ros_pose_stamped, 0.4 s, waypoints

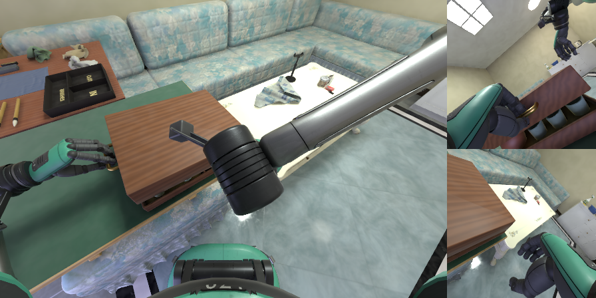R 333 -59 893, 0 1 -100, 84 -55 -1, 45, tips 15 17 124, 21 77 126, 4 77 125, -12 77 121, -28 79 109. L 385 311 864, 41 -61 -68, -38 57 -73, 0, tips 16 -39 125, 21 -51 126, 4 -52 124, -12 -54 121, -28 -53 109. Base. Head 0 42. Camera 171 -1 1213, 59 0 -81, 0 -100 0
right_pose: {position: {x: 0.3335, y: -0.0595, z: 0.8934}, orientation: {x: -0.879, y: -0.477, z: -0.001, w: 0.006}}
right_gripper: {position: 0.0446}
right_thumb: {thumb_x: 0.0153, thumb_y: 0.0171, thumb_z: 0.1244}
right_index: {index_x: 0.0211, index_y: 0.0766, index_z: 0.1257}
right_middle: {middle_x: 0.0042, middle_y: 0.0769, middle_z: 0.1253}
right_ring: {ring_x: -0.0123, ring_y: 0.0774, ring_z: 0.1214}
right_little: {little_x: -0.0280, little_y: 0.0788, little_z: 0.1094}
left_pose: {position: {x: 0.3847, y: 0.3108, z: 0.8636}, orientation: {x: -0.269, y: 0.877, z: -0.381, w: 0.115}}
left_gripper: {position: 0.0000}
left_thumb: {thumb_x: 0.0156, thumb_y: -0.0388, thumb_z: 0.1246}
left_index: {index_x: 0.0211, index_y: -0.0514, index_z: 0.1259}
left_middle: {middle_x: 0.0042, middle_y: -0.0521, middle_z: 0.1240}
left_ring: {ring_x: -0.0118, ring_y: -0.0543, ring_z: 0.1212}
left_little: {little_x: -0.0283, little_y: -0.0530, little_z: 0.1095}
base: {forward: 0.0000, left: 0.0000, turn_left: 0.000}
head: {pan: -0.001, tilt: 0.734}

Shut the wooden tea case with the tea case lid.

right_pose: {position: {x: 0.3330, y: -0.0590, z: 0.8936}, orientation: {x: -0.879, y: -0.477, z: -0.001, w: 0.006}}
right_gripper: {position: 0.0445}
right_thumb: {thumb_x: 0.0154, thumb_y: 0.0169, thumb_z: 0.1244}
right_middle: {middle_x: 0.0042, middle_y: 0.0765, middle_z: 0.1252}
right_little: {little_x: -0.0280, little_y: 0.0790, little_z: 0.1094}
left_pose: {position: {x: 0.3815, y: 0.3154, z: 0.8395}, orientation: {x: -0.271, y: 0.876, z: -0.383, w: 0.110}}
left_thumb: {thumb_x: 0.0177, thumb_y: -0.0614, thumb_z: 0.1157}
left_index: {index_x: 0.0205, index_y: -0.0417, index_z: 0.1214}
left_middle: {middle_x: 0.0044, middle_y: -0.0511, middle_z: 0.1225}
left_ring: {ring_x: -0.0121, ring_y: -0.0512, ring_z: 0.1197}
left_little: {little_x: -0.0280, little_y: -0.0495, little_z: 0.1084}
base: {forward: 0.0001, left: -0.0002, turn_left: 0.000}
head: {pan: 0.001, tilt: 0.734}
